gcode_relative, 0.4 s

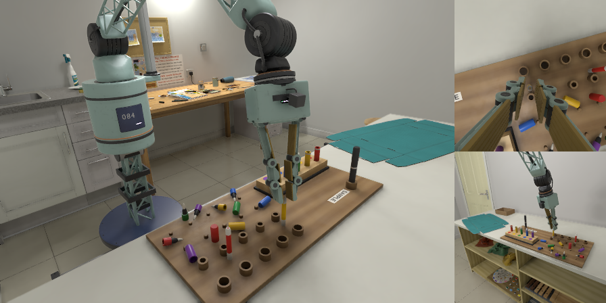R 1061 -11 108, 23 -11 -97, -41 -91 0, 21. Base. Camera 1399 -447 440, -72 58 -39, 64 76 -5

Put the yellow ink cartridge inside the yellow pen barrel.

G91 G1 X-0.4 Y0.2 Z-2.8
